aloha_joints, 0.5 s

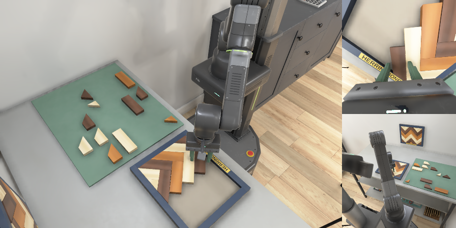R joints -40 48 90 0 42 -6, 478 268 39, 0 0 -100, 72 -70 0, 48. Torso joints 460. Base. Camera 889 605 855, -42 -52 -74, -78 63 0
[-0.703, 0.840, 1.568, -0.003, 0.733, -0.097, 0.44, 0.460, 0.000, 0.000, 0.000]

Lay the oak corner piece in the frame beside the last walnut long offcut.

[-0.701, 0.815, 1.569, -0.004, 0.759, -0.090, 0.40, 0.460, 0.000, 0.000, 0.000]
